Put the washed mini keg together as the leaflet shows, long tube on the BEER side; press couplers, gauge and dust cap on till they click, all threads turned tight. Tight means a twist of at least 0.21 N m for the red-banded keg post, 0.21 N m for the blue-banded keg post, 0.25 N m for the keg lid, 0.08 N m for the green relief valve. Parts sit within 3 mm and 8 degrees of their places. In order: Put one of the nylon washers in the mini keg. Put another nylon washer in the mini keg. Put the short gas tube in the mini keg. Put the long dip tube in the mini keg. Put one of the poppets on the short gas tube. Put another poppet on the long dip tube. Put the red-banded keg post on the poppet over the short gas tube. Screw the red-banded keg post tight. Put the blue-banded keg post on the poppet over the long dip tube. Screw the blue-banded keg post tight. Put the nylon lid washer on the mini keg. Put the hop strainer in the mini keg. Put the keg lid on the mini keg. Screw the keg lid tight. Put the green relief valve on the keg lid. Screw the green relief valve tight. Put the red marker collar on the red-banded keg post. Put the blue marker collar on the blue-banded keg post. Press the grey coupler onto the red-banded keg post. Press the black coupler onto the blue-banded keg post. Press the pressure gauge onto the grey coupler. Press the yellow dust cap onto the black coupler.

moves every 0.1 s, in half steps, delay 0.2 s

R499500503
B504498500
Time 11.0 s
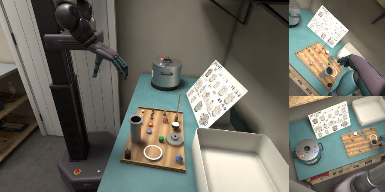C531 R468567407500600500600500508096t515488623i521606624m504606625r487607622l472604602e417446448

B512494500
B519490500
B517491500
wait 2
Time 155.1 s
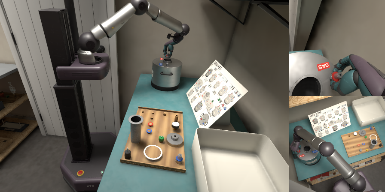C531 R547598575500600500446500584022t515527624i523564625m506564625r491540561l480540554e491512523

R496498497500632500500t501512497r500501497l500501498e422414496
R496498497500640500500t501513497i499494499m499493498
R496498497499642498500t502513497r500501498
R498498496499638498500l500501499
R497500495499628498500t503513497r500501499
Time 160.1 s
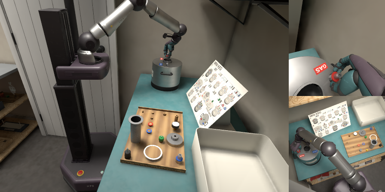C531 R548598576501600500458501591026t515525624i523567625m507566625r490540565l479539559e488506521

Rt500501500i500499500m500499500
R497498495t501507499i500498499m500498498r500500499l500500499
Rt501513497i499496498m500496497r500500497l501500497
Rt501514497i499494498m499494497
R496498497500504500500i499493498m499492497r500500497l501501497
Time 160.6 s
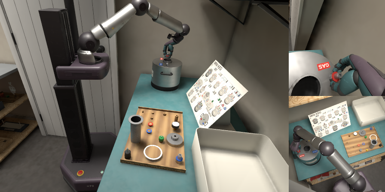C531 R547598575500600500442500582023t515526624i524565625m507564625r490540565l478539559e492513522

R496498497500516500500r500500497l501501497
R497498499500538500500
R497498499500574500500m500493498r500500497l500500498
R497498499500606500500
R497498499500628500500r500501497l500500498
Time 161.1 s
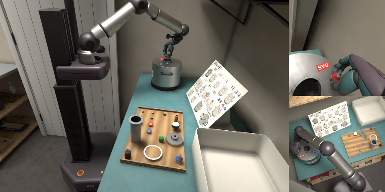C531 R547599575500600500452500588021t514527624i524564625m506564625r490540561l479540554e491511522

R498498496500638500500
R498498496499640498500
R498498496499638498500i499495499r499501498l500501499
R496498495499630498500
R496500495499620498500m500494498
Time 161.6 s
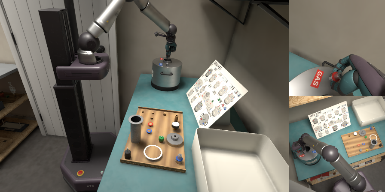C531 R547599575499600499536501593021t514527624i524563625m506563625r491541557l479540552e476496523

R496498497501590497500t501505499i500497499m500497499r501500500e418504591
R497498499501548497500t500499500i500499500m500499500r501500501l500499501
R496498497499496498500t500497500i500502500m500501500
R496500497500448500500t500495500i500504500m500503500
R498498496500412500500
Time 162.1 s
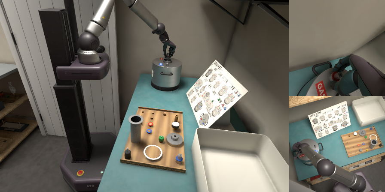C531 R547599575500600500585500553024t514526624i524565625m506565626r491542557l478540552e459492537

R499496498502388499500t500498500e594516405
R500494500502374499500m500501499
R498494501502366499500
R498496501503362501500i500501500m500503500r499499502l501500502
R499498498503362501500t501500500l501499502e593584486
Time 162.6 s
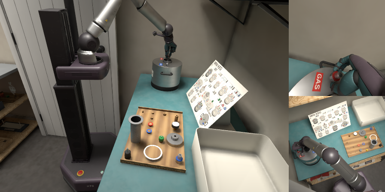C531 R547599575500600499537501593031t514523624i524569625m506568625r491542557l478540552e472493524

R498498496503368501500t501504500i500495500m501496500r499499508l500499507
R499498494501394502500i500495500
R498498492501424502500i500495500m500495500l500500504
R497498495501456502500t500498500i500495500m500495500r500500502
Ri499499500m500495500
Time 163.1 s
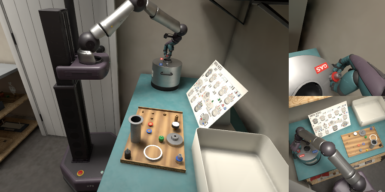C531 R547598575501600500454501589026t515525624i524565625m507566625r490540565l478539559e489508521

Rt500502500i499498500m500499500
Rt501509499i499496499m500498499r500500499l501501499
Rt501514497i499493498m500495497r500500497l501500497
Rt501510498i499494498m500495498l501500497
R498500496500508500500t501507498r500500497l501500497
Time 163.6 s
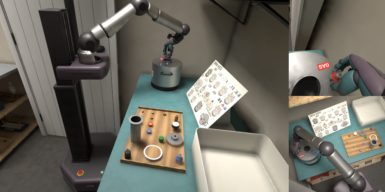C531 R547598575500600500442500582023t515526624i524564626m506564626r490540565l479539559e492512522

R498498496500522500500t501508498r500500497l501500497
R497498499500552500500
R497498499499588498500t501510498m499495498r500500497l500500498
R497498499499616498500t501511498i499493498m499494498r500501497l500500498
R496498497499634498500t502512497
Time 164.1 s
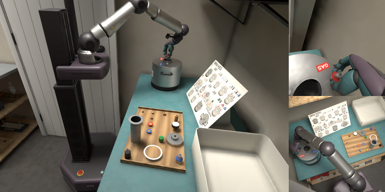C531 R547599575500600500456500590022t515527624i524564625m507564625r490540561l479539554e490510522

R498498496500640500500t502514497i499492498m500493498r500501498l500501498
R498500496500642500500r500501498
R498500496500636500500
R496500495499626498500
R496500495499610498500t501510497i499494498m500495498r500501499l500501500
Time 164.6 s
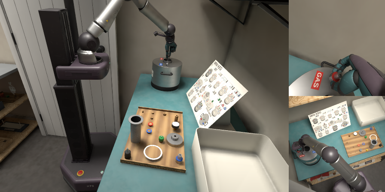C531 R547599575499600499543501590021t514527624i524563625m506563625r490541557l479540552e475495524

R496498497501572497500t500503499i500498499m500498499r500501500
R496498497501526497500t500498500i500501500m500501500r500500501l500499500
R496500497499472498500t500496500i500503500m500502500r500499501l500499500e532496460
R498500496499432498500t501494500i499504500m500504500r500499500
R499498498500402500500i499507499m500506499r500498503l500500503
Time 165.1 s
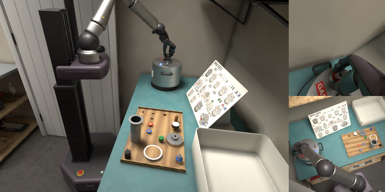C531 R547599575500600500584500554024t514526624i525565626m506566626r490542557l478540552e459492538

R500494500502382499500t501499500r500498503l501499503
R498494501502370499500i500503500m500502500r500499506l501499506e594542436
R498496501502364499500
R499496498503362501500i500499500
R498496496503362501500i500499500r500500502l500500502
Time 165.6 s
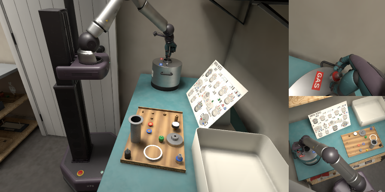C531 R547599575500600499530501595034t515523624i524572625m506572625r491539562l479539556e474494524

R497498495501376502500t500504500i500495500m500495500r500501503l500500502
R497498495501404502500i500496500
R497498495501436502500i500496500m500495500e541558507
R498498496501466502500t500498500i500496500m500495500
Ri500496500m500495500
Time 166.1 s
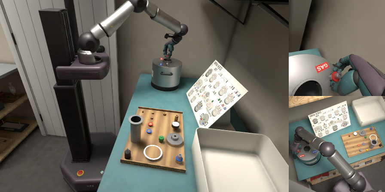C531 R547599575501600500451501587027t515525624i524568625m506567625r491540566l479539560e489509522

Ri500496500m500499500
Rt500500501i499500500m500499499
Rt500506499i499498499m500497498r500500499l500500499
Rt501512498i499495499m500494498r499500497l501500497
R498498496500502500500t501514496i499493498m500492497
R498498496500514500500t501512497r500500497
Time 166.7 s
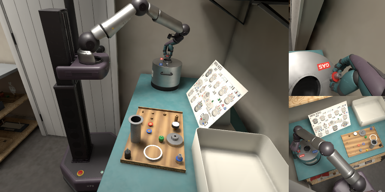C531 R547599575500600500442500582025t515525624i523565625m506564625r491541566l479539560e492513522

R498498496500534500500t501512497i499492498m500491497r500500497l501500497
R496498497500570500500
R496498497500604500500i499493498r500500497
R496498497499628498500r500500497l500500498e425412492
R498498496499638498500
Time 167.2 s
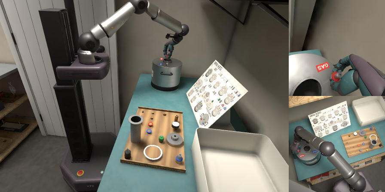C531 R547599575500600500455500589022t515527624i524564625m506563625r490540562l479539555e490509522

R498498496499642498500t502513497r500501497l500501498
R497500495499640498500
R496500495499632498500
R496500495499620498500
R496500495501594497500t501507498i499496499m500496498
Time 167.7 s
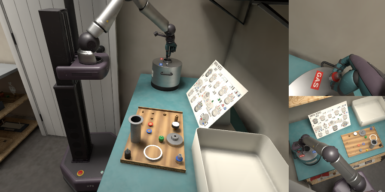C531 R548599575499600499543501590022t515526624i524563625m506563625r490541558l479540552e473494524

R496498495501554497500t500501500i500499500m500499500
R496500497502506499500t500497500i500501500m500501500
R496500497500456500500t500495500i500503500m500503500e548494439
R496500497500420500500i500503500m500503500
R497496499500392500500t500498500
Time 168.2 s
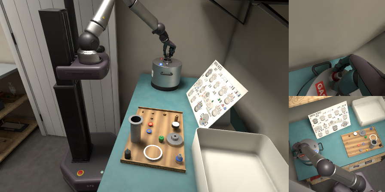C531 R547599575500600500584500554024t515526624i524565625m507565626r490541557l479540552e460492537

R498494501502376499500i500501499
R498494501502366499500t500501500m500500499
R497496499503362501500i500502500m500503499r500500502l500500502e595566462
R498496496503362501500m500503500l500499503
R498498496503364501500t500504501i500497501m500496501r500499508l500499507
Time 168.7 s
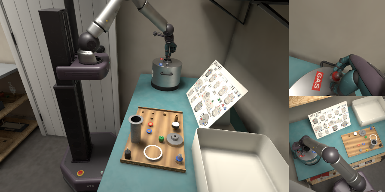C531 R547599575500600498532502595031t515522624i524568625m507568625r490541557l479540552e475495522

R499498494503388501500m500496500
R497498495501416502500t500504500i500495500m500494500
R496498495501450502500t500500499i500494500m500494500
Rt500499500i500499500
Rt500506499i499497499m500499499
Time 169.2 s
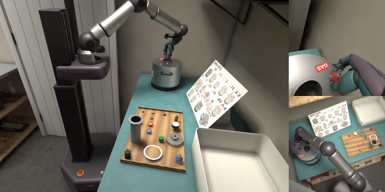C531 R548599575501600500451501587025t515526625i524566626m507566625r490540565l479539559e490510521

Rt501513497i499496498m500498497r500501498l500501498
Rt502518496i499494498m499495497r500500497l501500497
Rt501513497l501500497
R497498499500506500500t502519494i498491497m500491496r500500497l501500498
R497498499500518500500t503529489i498485495m500485493r500500497l500500498
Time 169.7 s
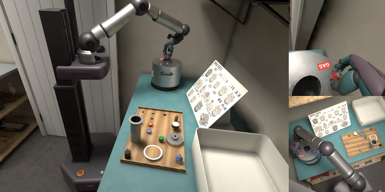C531 R547599575500600500442500582022t515528624i524564625m506565625r490541564l479539558e492513522

R497498499500538500500t504533486i498483494m500484492l500500498
R497498499500562500500t505534486i497483494m499483493r499500497l500500498
R497498499500576500500t505535485i497483494m499483492l500501498
R496496497500578500500t506535485m499482492r500501497l500501498
R498498496502574499500t506536484i497482494r500501498l500501498
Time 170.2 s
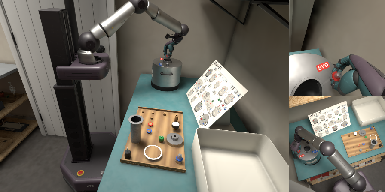C531 R547599575500600499456500590020t514529624i525563625m507564625r490540560l479539554e489509521

R496498497502570499500i496483494
R496498497500568500500
R497498499500568500500t508536484i496483493r500501499l500501499
R499498498499566498500
R499498498499568498500
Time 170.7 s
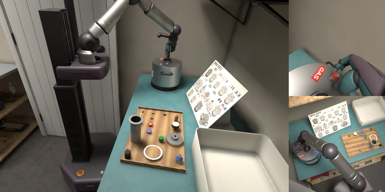C531 R547599575500600500506500600020t513529624i524563625m508564625r490541557l478541552e481499521

R498498496499568498500r499501499
R499498498500568500500e454478525
R498498496500560500500
R498498496500548500500t511536484m497481491r500501500
R498496496499536498500
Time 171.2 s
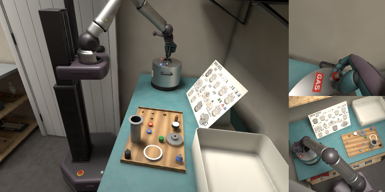C531 R547599575500600500550500587020t511529624i524562625m508564625r490542556l478541551e471493525

R500496496499528498500
R500498496499524498500t513536484
R498498496500494500500
R497498499
hold
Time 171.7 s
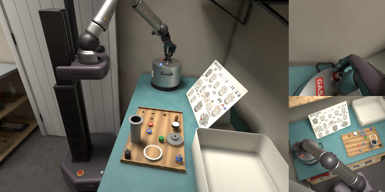C531 R547599575500600500570500571019t511529624i524563625m504563625r490543556l478542551e466491529

hold
Rt512536484i496481493m502483492
R497498499500506500500
R497498499502520499500
R494498501502532499500
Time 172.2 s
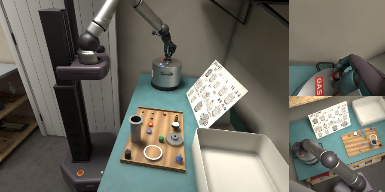C531 R547599575500600500566500575019t512529624i524563625m504563625r490543556l478542551e467492528

R494498501502540499500
R494498501500538500500
Rt514536483m498482491
hold
R496498500500506500500
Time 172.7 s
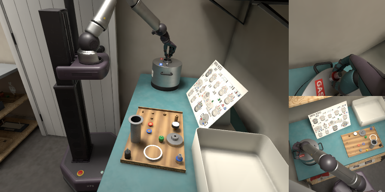C531 R548599575500600501578500562019t511529624i524563625m508564625r490543556l478542551e463491533

hold
Rt516537483
R497498499500504500500
R497500499500514500500t510536483
R497500499498526501500
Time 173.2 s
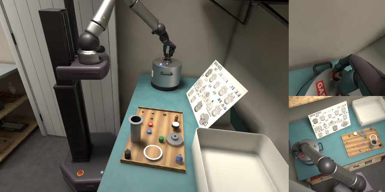C531 R547599575500600500582500558020t516529624i524563625m507564625r490543556l478542551e461492535

R497498499498526501500
hold
hold
R498498496
hold
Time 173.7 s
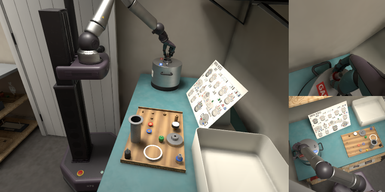C531 R547599576500600500588500548020t515529624i524562625m507565625r490543556l478542551e457493541

hold
Rt506521493i498490496m499489495
Rt501502500i500499500m500499500
Rt500498500i500502500m500502500
Rt501496500i500504500m500504500
Rt501494500i500507500m500506500r500499502l500499501
Rt501494500i500507500m500506500r500497503l500499504
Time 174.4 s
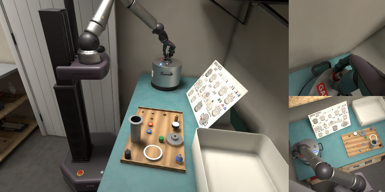C531 R547599576500600500588500547024t514527624i524565625m507567626r490543556l478542551e456494542

Rt500497500i500504500m500502500r500499503l500499503
Rt499500500r500499506l501499505
Rt500501500
Rt500501500r500500504l500500503
Rt500501500r500500502l500500502
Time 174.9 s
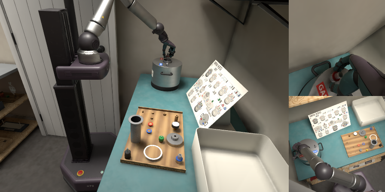C531 R547599575500600499588501547035t515522624i524571625m507572625r490541562l478540556e456494542

Rr500500502
hold
Rl501500501
hold
R499494498r500499501e504494494
R499484498e504484494
R499470498e503470496
R498454496e500456500
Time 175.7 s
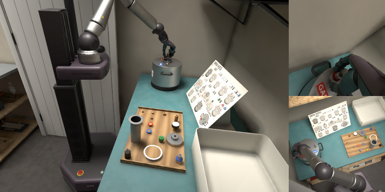C531 R547599575500600499588501547034t515523624i524571625m507571625r490541566l479540559e456494542

R496442497e498448501
R496432497e492442502
R498434496e495444503
R499436498e497444504
R497442499e501444502
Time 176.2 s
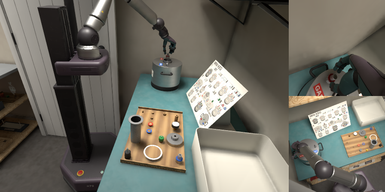C531 R547590575500600500588501547034t515523624i524571625m507571625r490540566l479540559e456485541

R497442499e501444502
R496440497e499444503
R498440496e499444503
R498442496e501444502
R499442498e501444502
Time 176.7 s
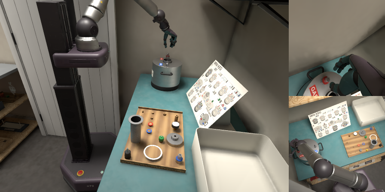C531 R547578575500600499588501547034t515523624i524571625m507571625r490540566l479540559e455474542

R499442498e501444502
R497440499e501444502
R496440497e498442501
R496442497e501444502
R498442496e501444502
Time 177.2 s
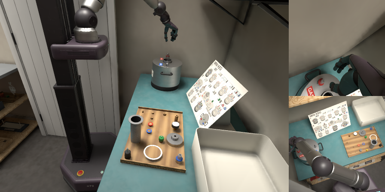C531 R547567575500600499589501547034t515523624i524571625m507571625r490540566l479540559e455462542

R498440496e501444502
R499442498e501444502
R499444498e503444501
R497454499e507446501
R498466496e507458501
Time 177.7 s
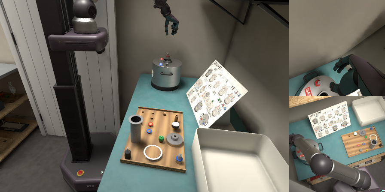C531 R547555575500600499589501547034t515523624i524571625m507571625r490540566l479540559e455451542

R496480497
hold
hold
hold
R497496470502506499500t500497500i500503500m500503500
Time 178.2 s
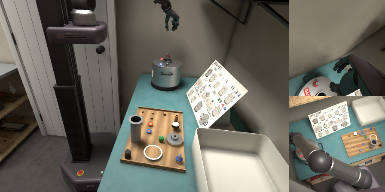C531 R547549575500600499588501547034t515523624i524571625m507571625r490540566l479540559e457443542

R498500441502510499500
R495510402502518499500i500502500m500502500
R494524378500522500500
R494534365500526500500
R493542359500526500500e546480408
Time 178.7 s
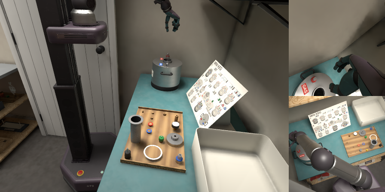C531 R547550566500600500591500541039t515520624i524574625m507574625r490540566l479540559e457441538

R493544359500526500500e558482382
R491546359500526500500e564488362
R492546361500526500500e563496351
R492546361500526500500e558506351
R494546360500526500500e550516357
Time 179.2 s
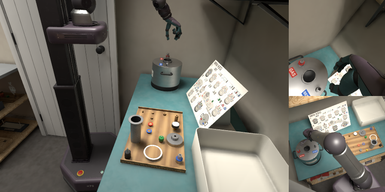C531 R546559539500600500597500524039t515520624i524574625m507574625r490540566l479540559e466437519

R494548360500526500500e542522368
R493550359500526500500e534528379
R494550360501528497500e529532386
R492552361502528499500
R492552361500528500500
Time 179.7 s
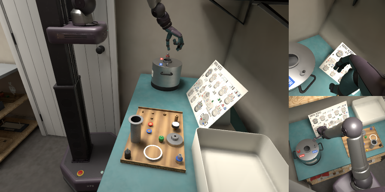C531 R546569512500600500600501506039t515520624i524574625m507574625r490540566l479540559e477440491

R492552361500526500500
R492552361499526498500e506552381
R494554360499526498500e499556380
R494554360500528500500
R492554361500528500500e487560393
